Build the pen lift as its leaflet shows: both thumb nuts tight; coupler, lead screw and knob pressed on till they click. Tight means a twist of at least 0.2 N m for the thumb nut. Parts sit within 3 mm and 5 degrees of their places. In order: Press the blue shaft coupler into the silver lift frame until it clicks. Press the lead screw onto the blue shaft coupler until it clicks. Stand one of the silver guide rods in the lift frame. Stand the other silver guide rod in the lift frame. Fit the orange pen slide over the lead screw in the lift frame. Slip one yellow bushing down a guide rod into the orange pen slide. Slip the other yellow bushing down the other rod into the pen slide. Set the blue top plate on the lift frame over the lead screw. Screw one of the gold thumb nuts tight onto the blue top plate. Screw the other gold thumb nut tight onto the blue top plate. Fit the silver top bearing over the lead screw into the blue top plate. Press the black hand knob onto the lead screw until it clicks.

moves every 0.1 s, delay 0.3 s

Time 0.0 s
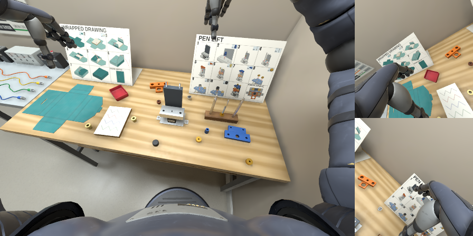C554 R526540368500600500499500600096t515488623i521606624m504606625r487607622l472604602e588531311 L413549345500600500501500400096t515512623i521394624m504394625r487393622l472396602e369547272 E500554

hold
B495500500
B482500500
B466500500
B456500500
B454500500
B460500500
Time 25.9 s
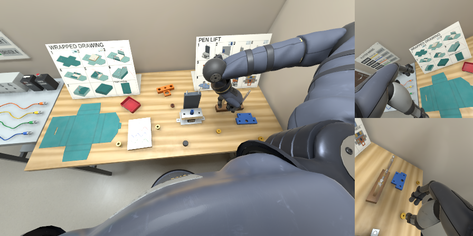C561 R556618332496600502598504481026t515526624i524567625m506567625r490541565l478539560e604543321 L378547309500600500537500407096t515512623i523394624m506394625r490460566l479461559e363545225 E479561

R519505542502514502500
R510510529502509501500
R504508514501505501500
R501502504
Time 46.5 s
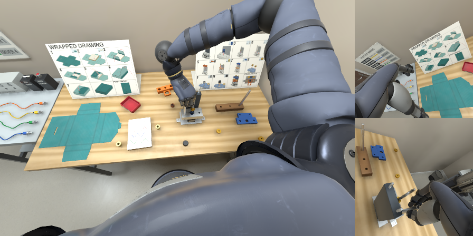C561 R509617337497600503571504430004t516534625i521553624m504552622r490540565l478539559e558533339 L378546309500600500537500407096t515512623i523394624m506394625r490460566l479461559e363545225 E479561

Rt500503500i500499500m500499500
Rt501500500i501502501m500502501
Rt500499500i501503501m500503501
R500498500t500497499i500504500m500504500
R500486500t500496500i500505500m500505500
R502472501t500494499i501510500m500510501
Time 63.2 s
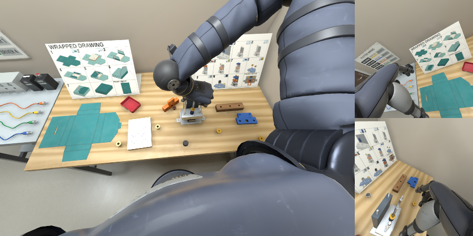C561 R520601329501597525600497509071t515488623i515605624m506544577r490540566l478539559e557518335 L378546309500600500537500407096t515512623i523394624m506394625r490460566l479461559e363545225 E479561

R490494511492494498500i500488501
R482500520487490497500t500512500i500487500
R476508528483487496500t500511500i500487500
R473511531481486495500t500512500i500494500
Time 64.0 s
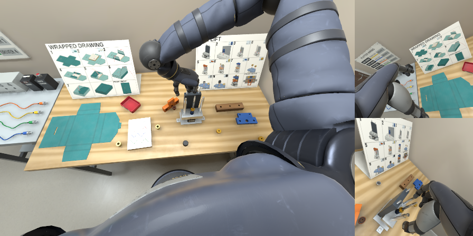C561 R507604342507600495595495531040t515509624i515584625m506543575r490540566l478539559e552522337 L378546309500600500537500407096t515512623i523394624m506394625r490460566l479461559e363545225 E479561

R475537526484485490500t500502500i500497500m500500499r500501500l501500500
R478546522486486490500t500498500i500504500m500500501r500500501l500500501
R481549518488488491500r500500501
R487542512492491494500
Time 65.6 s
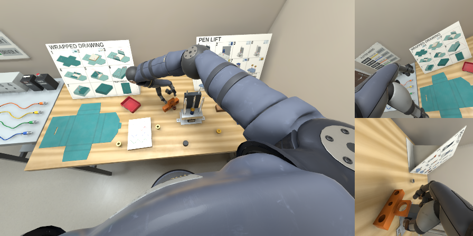C561 R489641361542582461573495568036t515512624i516581625m506543574r490540566l478539560e514563332 L378547309500600500537500407096t515512623i523394624m506394625r490460566l479461559e363545225 E479561

hold
hold
R501499499
R502499499
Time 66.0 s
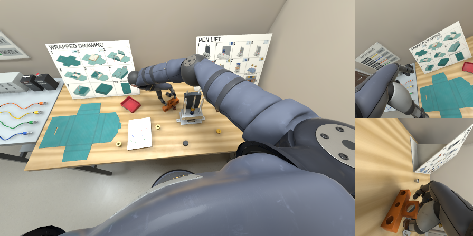C561 R489646361541582461573495568036t515512624i516581625m506543574r490540566l478539560e514569330 L378547309500600500537500407096t515512623i523394624m506394625r490460566l479461559e363545225 E479561

hold
hold
R500500499
hold
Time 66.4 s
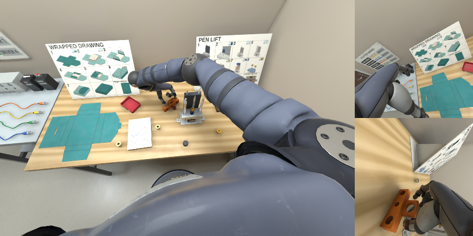C561 R489646361541582461573495568036t515512624i516581625m506543574r490540566l478539560e514568331 L378547309500600500537500407096t515512623i523394624m506394625r490460566l479461559e363545225 E479561

Rt500505500i500496500
Rt500506500i500495500
hold
Rt500504500i500495500
Rt500504500
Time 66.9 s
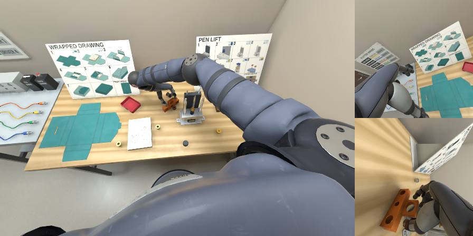C561 R489646361541582461573495568034t515513624i516581625m506543574r490540566l478539560e514568331 L378547309500600500537500407096t515512623i523394624m506394625r490460566l479461559e363545225 E479561

Ri500496500
Rt499504500i499501500
Rt500504499i500496499
Rt501511498i501488498m500500497r500500497l501500498
Rt502517496i502480496
R500499500t501518496i502481496m500500497r500500497l501500497
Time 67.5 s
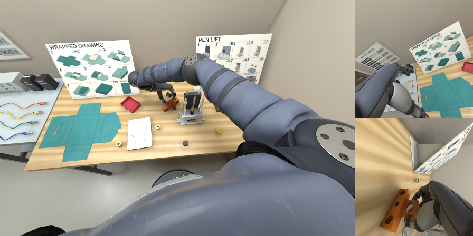C561 R489646361541582461573495568025t515519625i515575625m506543574r490540566l478539560e514568331 L378547309500600500537500407096t515512623i523394624m506394625r490460566l479461559e363545225 E479561

R497494502501500501500t501520495i502480495m500500497r500500497l501500497
R495490503503500503500m500500497r500500497
R494492499508501507500m500500497r500500497l500500498
R493495494513502511500m500500497r500500497l500500498
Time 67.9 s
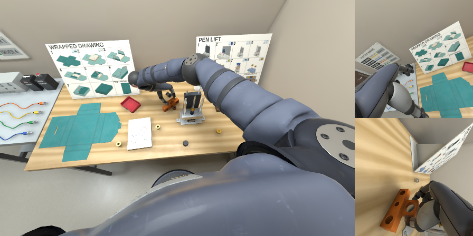C561 R489646361541582461573495568022t515521624i515572625m506543571r490540563l479539557e514568331 L378547309500600500537500407096t515512623i523394624m506394625r490460566l479461559e363545225 E479561

R493496492516501514500
R493498492516501514500m500500497r500501497l500501498
R493499492516502514500
R492501492516502514500m500501497l500501498
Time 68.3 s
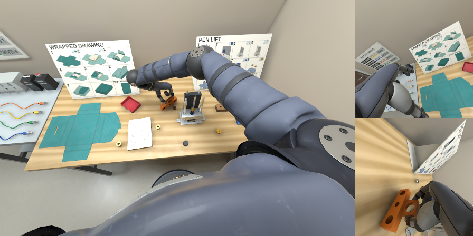C561 R487643361534588469574495567022t515521624i515572625m506543568r490540560l479539555e519563334 L378547309500600500537500407096t515512623i523394624m506394625r490460566l479461559e363545225 E479561

R491503493516502514500
R491505493516502513500r499501499l500501499
R490507493517501513500
R489509493517501514500
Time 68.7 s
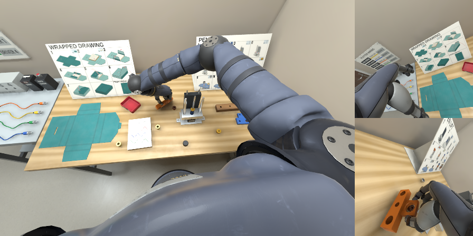C561 R482643358511599495577495564022t515521624i515572625m506544564r491541557l479540552e527559338 L378547309500600500537500407096t515512623i523394624m506394625r490460566l479461559e363545225 E479561

R489510494517501514500m500501499r500502499
R489511494517502513500
R492513494516501513500
R496513494516501512500
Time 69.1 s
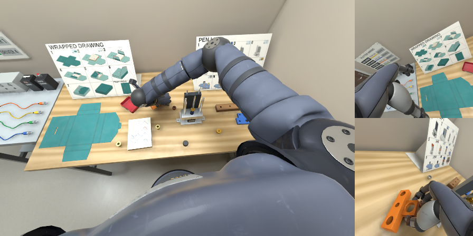C561 R476646356490597521579495561022t515521624i515572625m506544563r490542556l478541551e529561338 L378547309500600500537500407096t515512623i523394624m506394625r490460566l479461559e363545225 E479561

R499513495513501510500
R502512496509500508500
R503510497505500504500
R503508498502500501500
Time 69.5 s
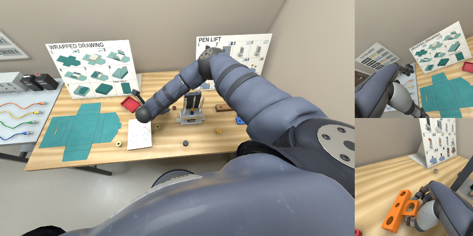C561 R472651354473585544581496558023t515521624i515572625m506545562r490543556l478541551e526568336 L378547309500600500537500407096t515512623i523394624m506394625r490460566l479461559e363545225 E479561

R502508498
R501507498
R501504499
hold
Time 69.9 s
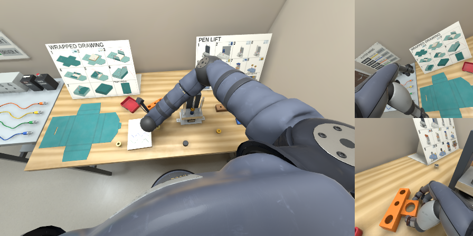C561 R472655353467579552582496558023t515521624i515572625m506545562r490543556l478541551e526573334 L378547309500600500537500407096t515512623i523394624m506394625r490460566l479461559e363545225 E479561

hold
Rt500510498i501490498
Rt499500500i499500500
Rt500499500i500501500
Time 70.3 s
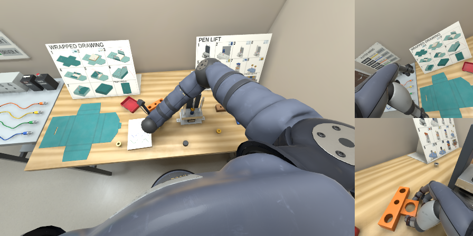C561 R473658353467579552581496558023t515521624i515572625m506545562r490543556l478541551e526574334 L378547309500600500537500407096t515512623i523394624m506394625r490460566l479461559e363545225 E479561

Rt500497500i500502500
Rt500496500i501503500
R499499500t499492500i500507500m500499503r500499502l500499502
R499492500499500499500t499491500i500506500m500498507r500496503l500499504
R499484501496500497500m500498507r500499505l500499503
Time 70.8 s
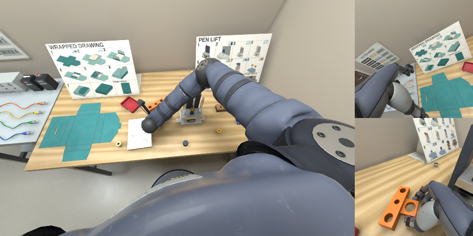C561 R473658353467579552582496558026t516519624i515575625m506545562r490543556l478541551e526574334 L378547309500600500537500407096t515512623i523394624m506394625r490460566l479461559e363545225 E479561

R499484503490500493500t499498500m500499507r500499503l501499505
R498488504485500489500t500501500m500500505r500501505
R497491505482500487500l501499504
R497492505481500487500m500501502r500501503l500500502
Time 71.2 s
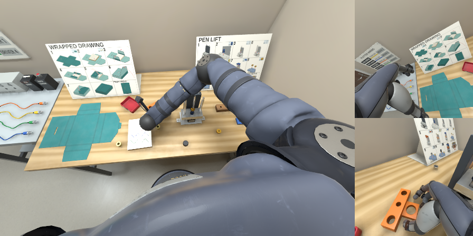C561 R473653353470582548581496558037t515511624i515581625m506543569r490541560l478540555e526571335 L378547309500600500537500407096t515512623i523394624m506394625r490460566l479461559e363545225 E479561

R497493505481499487500r500500502
R497494505482499487500m500500501l500500501
R497495504485500489500
R498496503489500492500r500499501
